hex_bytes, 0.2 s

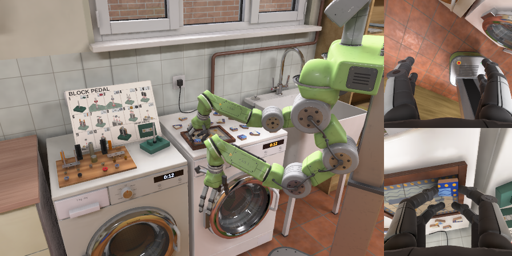R 17 711 1367, -19 93 32, -96 -10 -27, 34, tips 18 -24 147, 18 26 147, -18 14 144, -18 -14 144. L 83 793 965, 0 100 0, 55 0 83, 126, tips 18 74 147, 18 -74 147, -18 -74 147, -18 74 147. Base. Camera 1603, 0 43 90, 100 1 0

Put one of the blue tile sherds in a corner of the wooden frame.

8177FB82A800800800D91800800800800800800800800800800800800800800800800800800000800800800800800800800800800800800800800800800
